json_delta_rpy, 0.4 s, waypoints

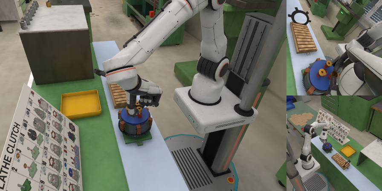R 451 115 970, -1 -1 -100, -80 -60 1, 9, tips 24 44 154, 25 86 157, 9 64 89, -14 61 79, -31 59 72. Base. Camera 642 705 1498, -26 -77 -59, -95 30 4

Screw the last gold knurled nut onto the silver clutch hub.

{"arm": {"position": {"x": 0.6, "y": 1.9, "z": -8.0}, "rotation": {"roll": 0.1, "pitch": 0.0, "yaw": -0.3}, "grip": 0.00, "thumb": {"thumb_x": 0.6, "thumb_y": 4.2, "thumb_z": -1.3}, "index": {"index_x": 0.7, "index_y": -2.9, "index_z": -1.6}, "middle": {"middle_x": 0.0, "middle_y": 0.0, "middle_z": -0.1}, "ring": {"ring_x": -0.2, "ring_y": 0.3, "ring_z": -0.2}, "little": {"little_x": 1.1, "little_y": 0.0, "little_z": 0.8}}, "base": {"forward": -0.1, "left": 0.2, "turn_left": 0.0}}
